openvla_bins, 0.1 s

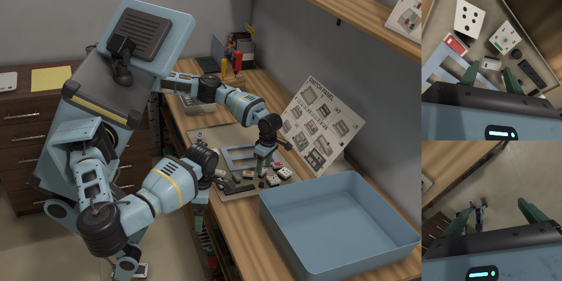R -33 217 1117, -4 81 59, -4 59 -81, 110. L 217 106 1516, -4 81 59, -64 44 -64, 54. Base. Camera 1027, 4 -81 -59

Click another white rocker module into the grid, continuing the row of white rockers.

128 128 128 128 128 128 255 128 132 131 128 128 128 125 128 128 128
